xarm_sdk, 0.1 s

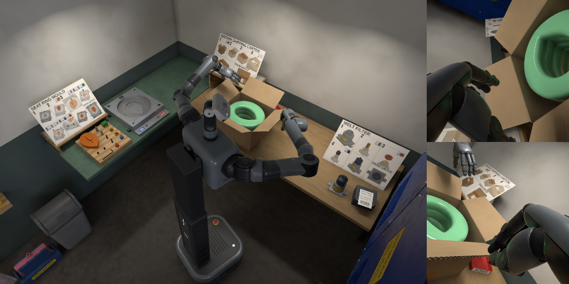R 628 55 339, 17 41 -90, 40 80 44, 0, tips 16 41 123, 24 52 124, 6 50 124, -13 52 121. L 599 553 346, 49 6 -87, -39 91 -16, 96, tips 17 13 122, 29 -106 123, 6 -107 125, -18 -107 121. Base. Camera -487 -825 1694, 37 55 -75, 82 -57 -2
right.set_servo_cartesian([627.7, 55.2, 339.3, 153.6, -1.7, 154.6])
right.set_gripper_position(0)
right.move_thumb(16.5, 40.6, 123.1)
right.move_index(23.9, 51.9, 124.3)
right.move_middle(5.6, 50.3, 124.1)
right.move_ring(-13.0, 51.6, 121.0)
left.set_servo_cartesian([598.5, 553.1, 346.2, -169.8, 27.7, -151.7])
left.set_gripper_position(850)
left.move_thumb(16.9, 12.7, 122.0)
left.move_index(29.1, -106.0, 123.5)
left.move_middle(5.6, -106.9, 124.6)
left.move_ring(-18.0, -107.0, 121.0)
base.move(0.0, 0.0, 0.0)

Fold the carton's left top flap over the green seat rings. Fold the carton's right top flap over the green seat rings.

right.set_servo_cartesian([620.0, 47.0, 330.9, 149.9, -1.2, 161.5])
right.move_thumb(17.2, 44.4, 122.1)
right.move_index(23.8, 49.2, 123.6)
right.move_middle(5.6, 50.2, 123.5)
right.move_ring(-13.1, 51.5, 121.0)
left.set_servo_cartesian([597.2, 584.6, 346.1, -176.3, 30.2, -160.1])
left.move_thumb(16.8, 12.6, 122.0)
base.move(0.1, 0.0, 0.0)
